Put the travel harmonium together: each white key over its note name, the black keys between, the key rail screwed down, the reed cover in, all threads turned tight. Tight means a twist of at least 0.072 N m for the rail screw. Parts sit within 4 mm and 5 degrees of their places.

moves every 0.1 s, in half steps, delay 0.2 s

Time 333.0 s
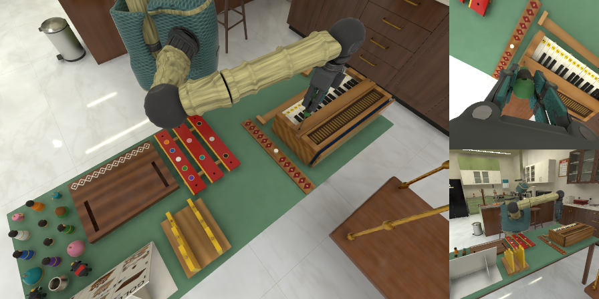C561 R576642379500600500563500578030e463610344

R504508502501582502500e502494503
R505506504501600502500
R504506502500604500500
R504506502500604500500
R506506501500606500500
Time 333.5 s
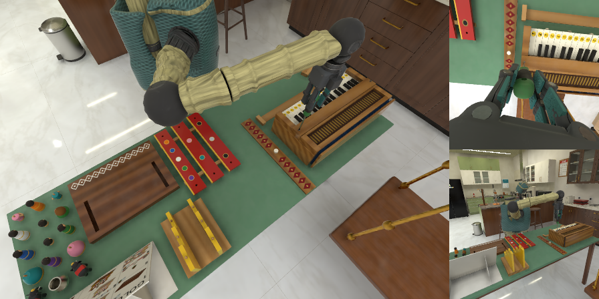C561 R576642379500600500594500533030e463608345

R507506500500606500500
R506506499500606500500
R506506499500606500500
R503506498500606500500
R503506498499606498500
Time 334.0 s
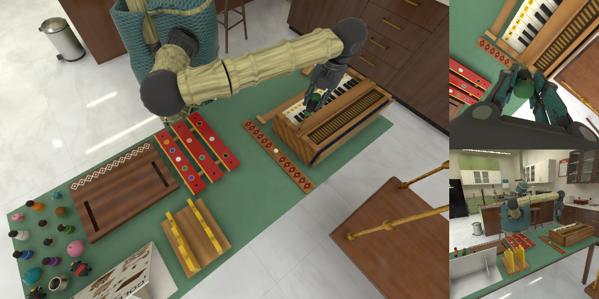C561 R577643379500600500579500439030e462601348

R502506496497606499500
R502508496498606501500
R501508494500608500500
R501508494500608500500
R500508496498606501500
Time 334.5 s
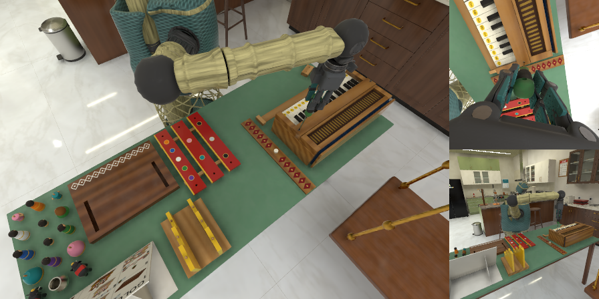C561 R578643379500600500491500400030e461594352

R501508497498608501500
R498508497498610501500
R496508498498612501500e491464527
R496508498498612501500
R497508499498612501500
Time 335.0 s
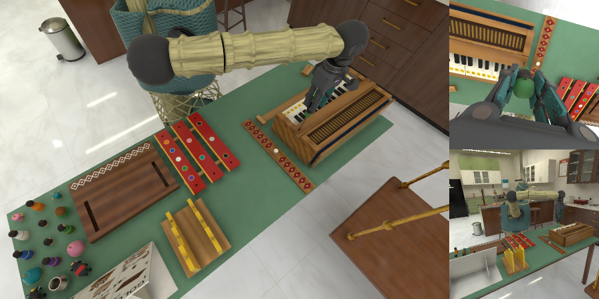C561 R577643377500600501410500456030e459584358

R497508499498612501500
R497506502498614501500
R496506500498604501500
R498506501498562501500
R500506500498522504500
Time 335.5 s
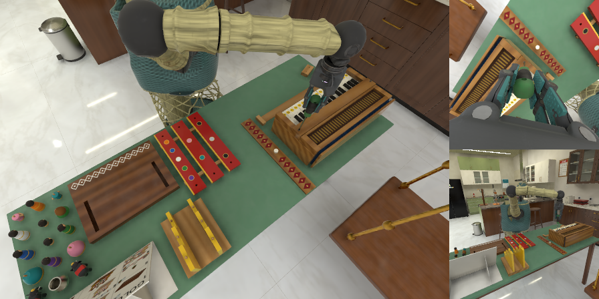C561 R576643377501600501418500557030e457572369

hold
R499506498498500501500
hold
R500504500
R502496499
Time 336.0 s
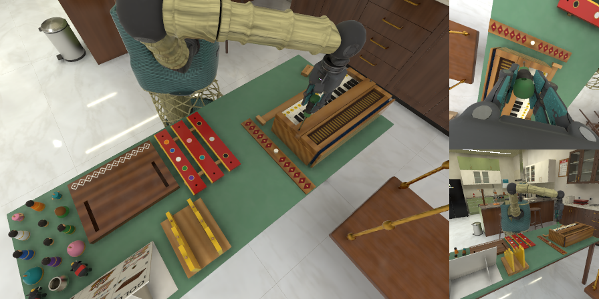C561 R576643377500600501436500577030e457567373

R500488500498490501500
R503488501497448499500
R503492501497408499500
R506500499500392500500
R506502499503390501500
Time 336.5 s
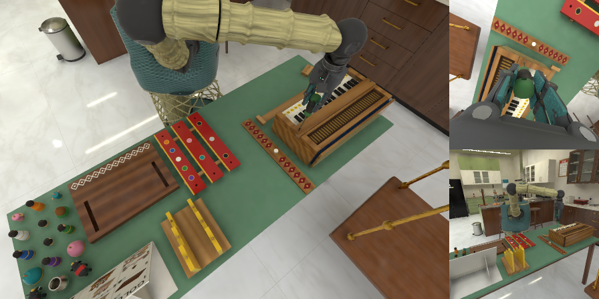C561 R576641377500600500424500565030e457569371

R504500502500392500500
R504498502500392500500
R503498505502394499500
R503500505502394499500
R502500503500394500500
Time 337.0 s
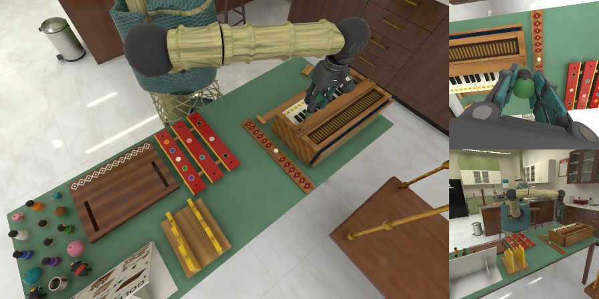C561 R577641377500600499405500468030e458582360

R503498505500394500500
R501500506500394500500
R500500507502394499500
R499500506502394499500
R499500506500394500500
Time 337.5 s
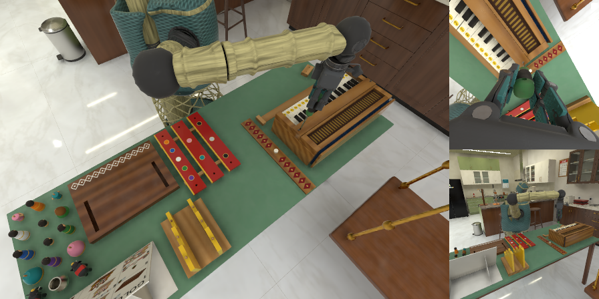C561 R578641378500600499477499403030e461592353

R497498507500394500500
R497500507500394500500
R495500503500394500500
R497500502500396500500
R497498502500398500500
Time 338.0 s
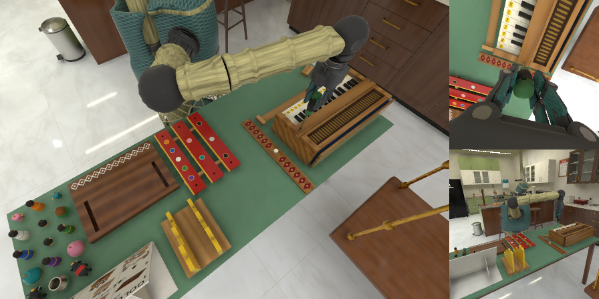C561 R578641379500600500571500429030e462600349

R495498503500398500500
R497498502500398500500
R496500500501400502500
R494500499501400502500
R496500498500402500500
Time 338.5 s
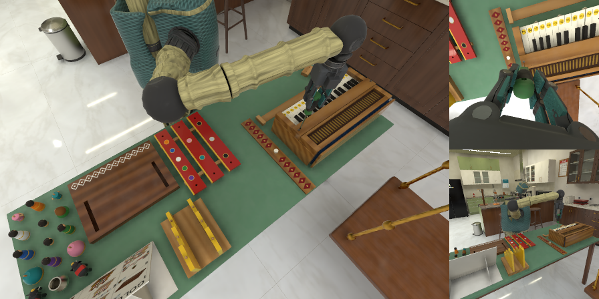C561 R576641379500600500598500520030e463606346

R498498501500432500500
R499498503500474500500
hold
R500498500500500500500
hold
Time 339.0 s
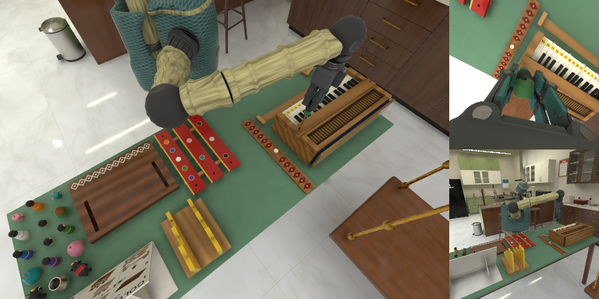C561 R576641379500600500563500577030e463610344

hold
R499508503
R499516503
R501514502500504500500
R501510502500514500500
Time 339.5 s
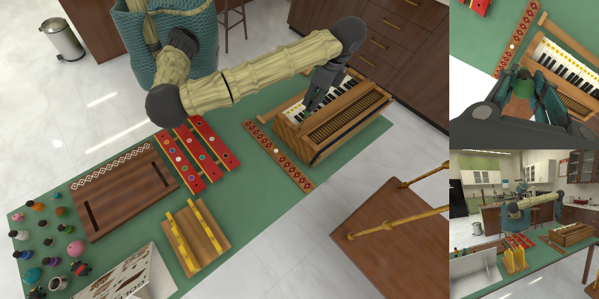C561 R576642379500600500563500577030e463610344

R501510502500544500500e502504499
R504510502500576500500
R504508502501592502500
R505508504500596500500
R506508501500596500500
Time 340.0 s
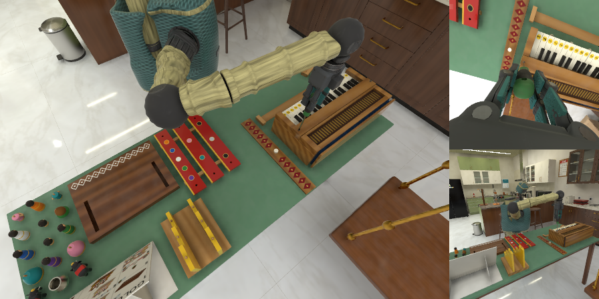C561 R576643379500600500585500553030e463610344

R506508501500598500500
R507508500500598500500
R504508500500598500500
R504508500500598500500
R505508497500596500500
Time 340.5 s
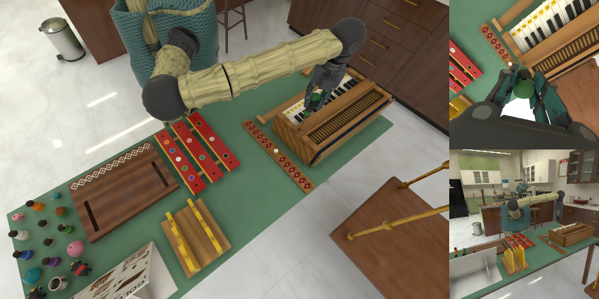C561 R577643380500600500594500465030e463604347

R505508497500580500500
R503508498500562500500
R502508499499552498500
R502508499500550500500
R503508498500550500500
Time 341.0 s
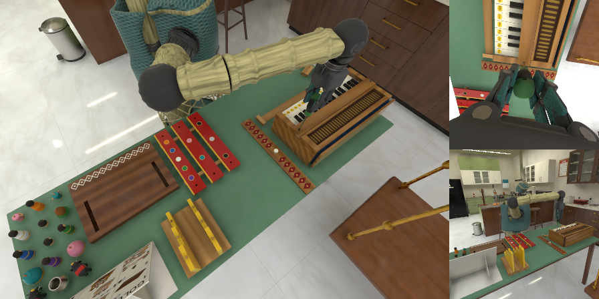C561 R578643379500600500542500409030e462599349

R503508498500550500500
R502508499500550500500
R502508499499550498500
R502508499499550498500
R501508497500550500500
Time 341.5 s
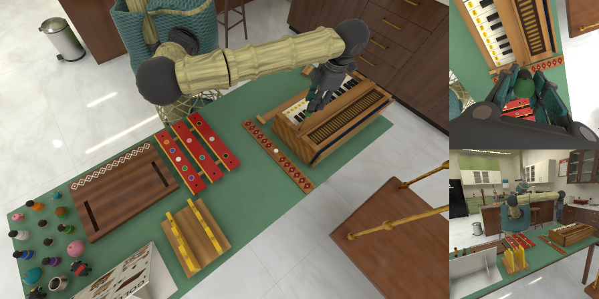C561 R578643379500600500496500400030e461595351

R501508497500550500500e497496502
R501508497500550500500
R501508497500550500500
R501508497500550500500
R502508499499550498500
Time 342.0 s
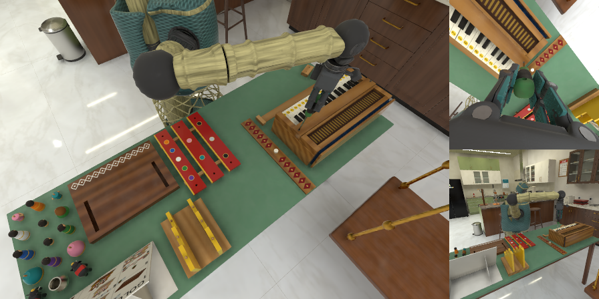C561 R578643378500600500451500413030e461592353

R500508500499550498500
R499508498499550498500
R501508497500550500500
R501508497500550500500
R500508500500550500500
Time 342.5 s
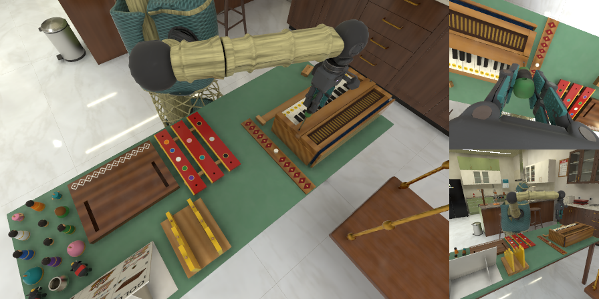C561 R577643378500600500417500445030e459588356

R500508500499550498500e494490506
R500508500499550498500e497510492
R499508498500550500500e498514489
R499508498500550500500e496502498
R500508500499540498500e496498500
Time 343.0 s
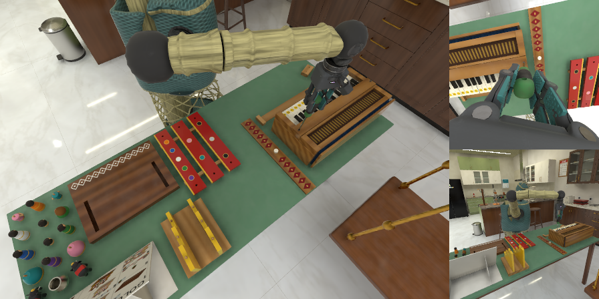C561 R577643377500600500401500488030e459585358

R501500502500500500500
hold
hold
hold
hold
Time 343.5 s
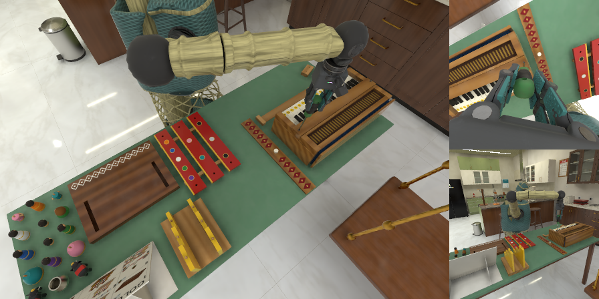C561 R577643377499600500400499507030e459586357

R500500500500502500500
R500502500500508500500
R500502500499514498500
R501504502499518498500
R501504502500520500500e500506496
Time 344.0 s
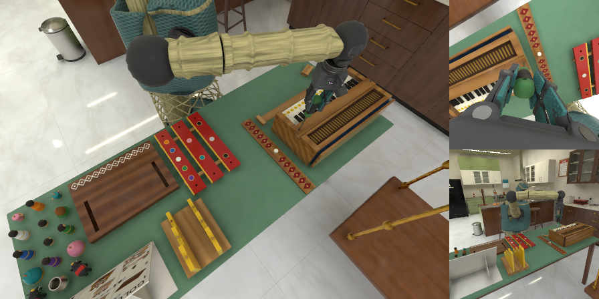C561 R577643377500600501400499509030e458586357

R501504502500520500500e501514490
R500500500500492500500e499496503
Re497490507
hold
hold
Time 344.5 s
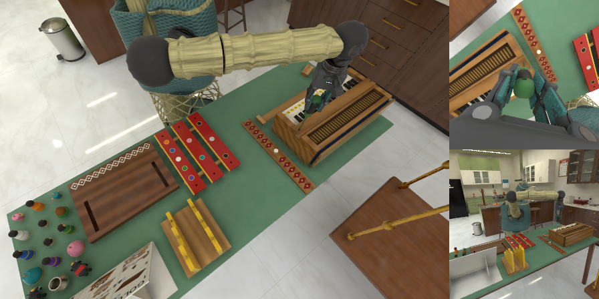C561 R577643377499600501402499518030e458585358

hold
R503474501500494500500
R505448504500482500500
R518440514500456500500
R536450527500432500500
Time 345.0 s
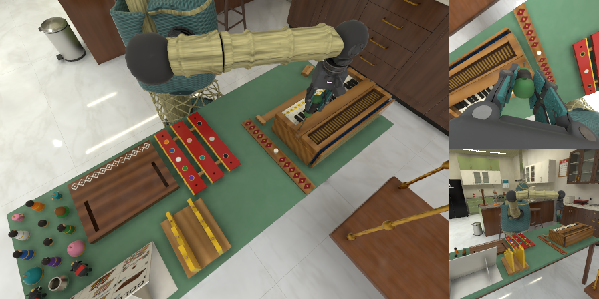C561 R577641377500600501401500514030e458584358

R554472537500422500500
R561490544499420498500
R562500546501420497500
R563500548502420499500
R563500548502420499500
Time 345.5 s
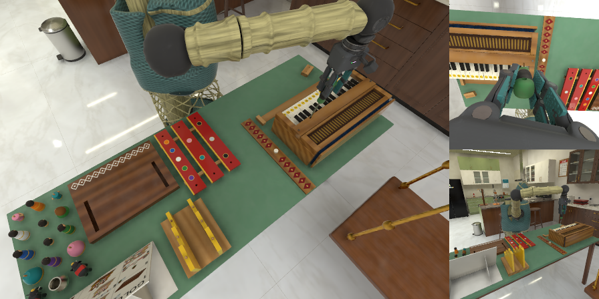C561 R588630385499600500411499455030e470582362

R561502549501420497500
R559500548501420497500
R560500547501420497500
R560500547499420498500
R559502548500422500500
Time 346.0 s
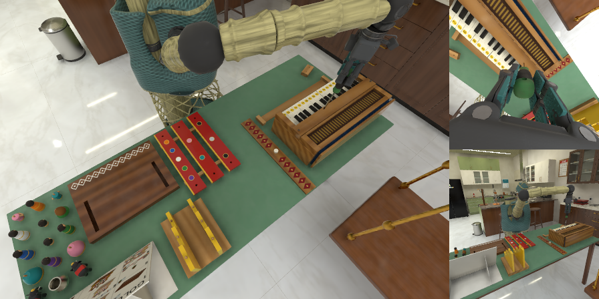C561 R605631397499600500467500405030e489584367

R559500548502422499500
R559500548501420497500
R558500547501420497500
R556500545500420500500
R555500546500420500500
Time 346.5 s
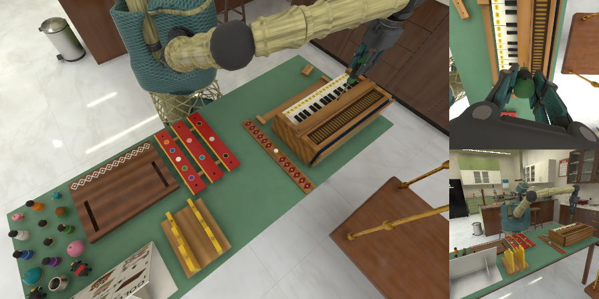C561 R621631410500600500542500409030e507588374

R555502546501420497500
R556500545501420497500
R556500545500420500500
R556502545500420500500
R555502543499420498500
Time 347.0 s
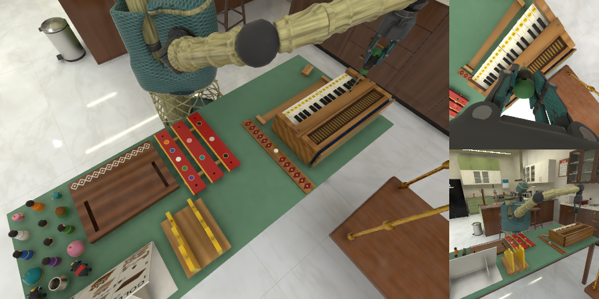C561 R637631423500600501593500464030e524593384

R554500541499420498500
R556500540499420498500
R557500542501420497500
R557500542499420498500
R558500539499420498500
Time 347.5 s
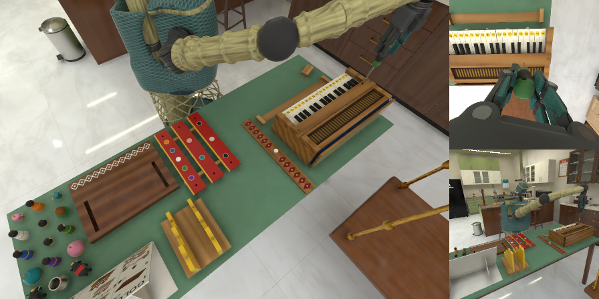C561 R652632434500600500592500539030e540600398

R559502541500420500500
R556510540499420498500
R551518536499426498500
R533526522499452498500
R514530510499480498500
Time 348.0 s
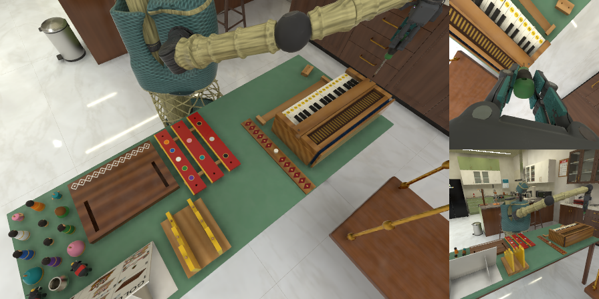C561 R668633445499600501540499592030e555607418

R503518501
hold
hold
hold
hold
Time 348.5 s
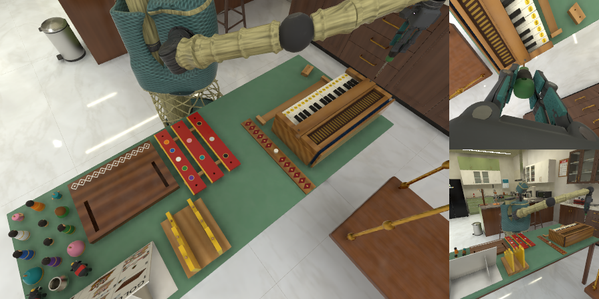C561 R673638448500600500518500598030e559611423

hold
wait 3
R497502502
R494504501
R492504503
R490506504
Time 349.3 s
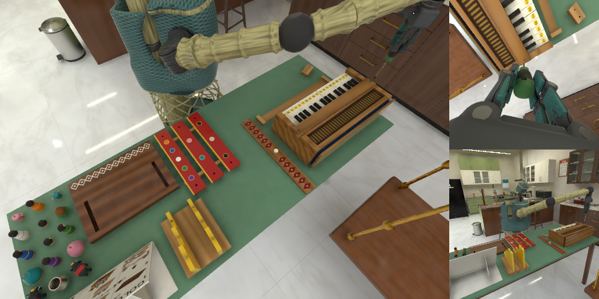C561 R673639449500600500518500598030e559611422

R492506505
R495506503
R498506501
R500508500
R500508500
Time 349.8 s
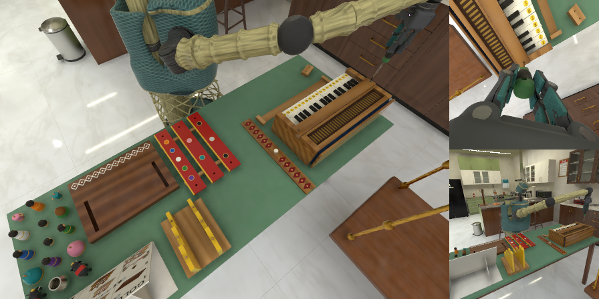C561 R671641449500600500518500598030e557611419

R500508500
R500508500
R500498500
hold
hold
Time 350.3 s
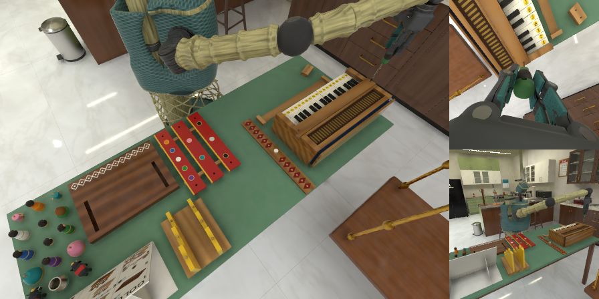C561 R671642449501600500518500598030e557611418

hold
hold
hold
R500500500500506500500
R499502503500518500500
R499502503500552500500e499488506
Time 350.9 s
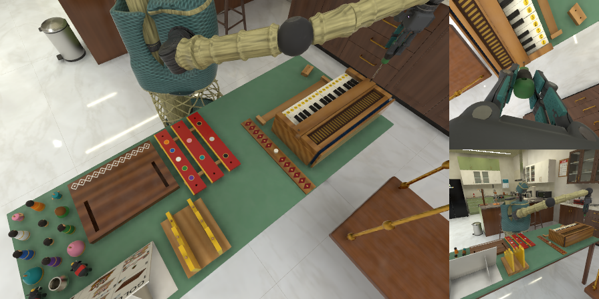C561 R671642449500600500518500598030e557611418

R500502504500586500500
R501502506498602501500
R503502505499604503500
R504502502501604502500
R504504502500604500500
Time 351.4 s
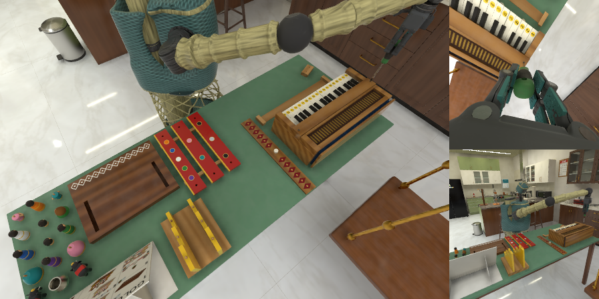C561 R671642450501600500570500572030e557609419

R502502503498602501500
R504502502498602501500e498486515
R504502500500604500500
R503502498500604500500
R503502498498604501500
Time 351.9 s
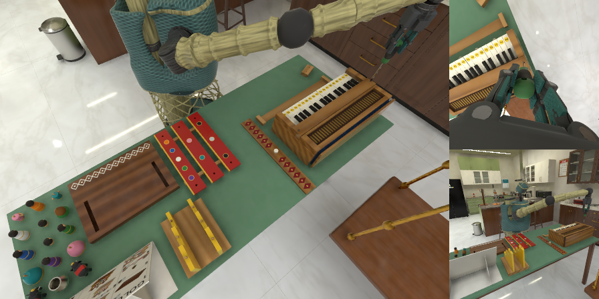C561 R672642450500600500598500482030e557606423

R503502498498604501500
R502502499498604501500
R501502497498602501500
R501502497500602500500
R501502497501604502500
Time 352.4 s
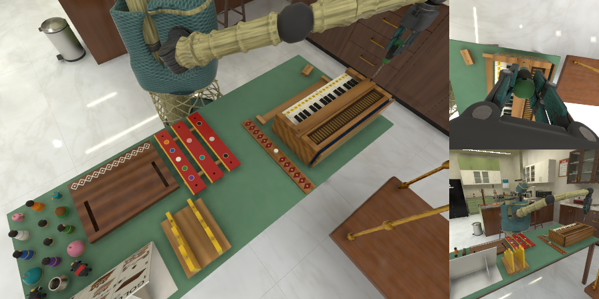C561 R673642450500600500538500407030e557604425

R500502496501604502500
R498502497498604501500e495484510
R496502498498604501500
R497502499498602501500
R497502499500602500500
